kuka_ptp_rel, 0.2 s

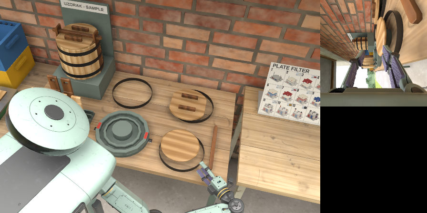R joints 90 56 -55 63 -49 109 9, 602 -350 95, 42 90 -10, -4 -9 -100, 46. Torso joints 619. Base. Camera -174 -586 1423, 56 36 -75, 57 -82 3

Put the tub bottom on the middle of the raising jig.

PTP_REL {A1 0.80, A2 -1.36, A3 -2.41, A4 2.03, A5 -0.11, A6 -2.06, A7 -0.85}
